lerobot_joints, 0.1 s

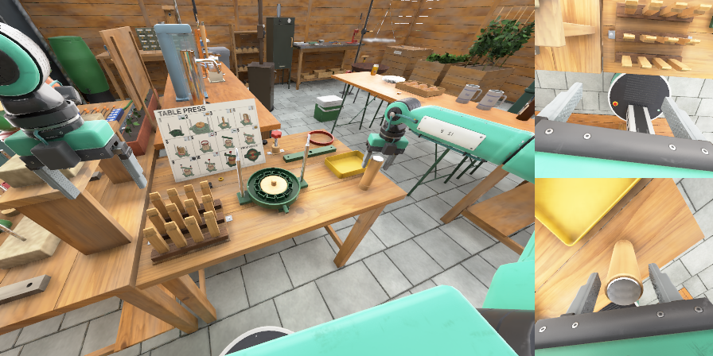R joints 104 74 -103 90 -86 90 -140, 562 -547 120, 0 0 -100, -41 -91 0, 67. L joints 123 52 -95 119 118 -98 68, 448 224 298, 0 0 -100, 0 -100 0, 110. Torso joints 524. Base. Camera 136 -21 541, 72 -17 -67, -23 -97 0
{"right_j1.pos": 103.8, "right_j2.pos": 73.8, "right_j3.pos": -103.4, "right_j4.pos": 90.3, "right_j5.pos": -86.5, "right_j6.pos": 89.8, "right_j7.pos": -139.9, "right_grip.pos": 61, "left_j1.pos": 123.0, "left_j2.pos": 52.5, "left_j3.pos": -95.3, "left_j4.pos": 118.9, "left_j5.pos": 117.7, "left_j6.pos": -98.5, "left_j7.pos": 67.6, "left_grip.pos": 100, "t1.pos": 523.7, "forward.pos": 0.0, "left.pos": 0.0, "turn_left.pos": 0.0}

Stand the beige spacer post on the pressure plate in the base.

{"right_j1.pos": 103.8, "right_j2.pos": 73.8, "right_j3.pos": -103.4, "right_j4.pos": 90.2, "right_j5.pos": -86.4, "right_j6.pos": 89.8, "right_j7.pos": -140.0, "right_grip.pos": 28, "left_j1.pos": 123.0, "left_j2.pos": 52.5, "left_j3.pos": -95.3, "left_j4.pos": 118.9, "left_j5.pos": 117.7, "left_j6.pos": -98.5, "left_j7.pos": 67.6, "left_grip.pos": 100, "t1.pos": 523.7, "forward.pos": 0.0, "left.pos": 0.0, "turn_left.pos": 0.0}
